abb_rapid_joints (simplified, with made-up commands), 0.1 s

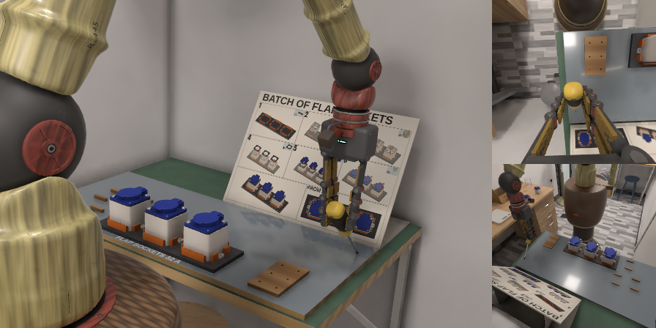R joints 9 23 32 83 0 42 -9, 629 -93 132, 0 0 -100, 0 100 0, 31. Torso joints 280. Camera -309 -507 559, 79 53 -31, 57 -82 5
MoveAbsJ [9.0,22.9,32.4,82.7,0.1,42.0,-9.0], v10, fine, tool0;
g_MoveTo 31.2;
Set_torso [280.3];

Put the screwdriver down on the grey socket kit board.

MoveAbsJ [9.3,22.1,34.9,85.5,0.0,37.3,-9.3], v300, fine, tool0;
g_MoveTo 27.7;
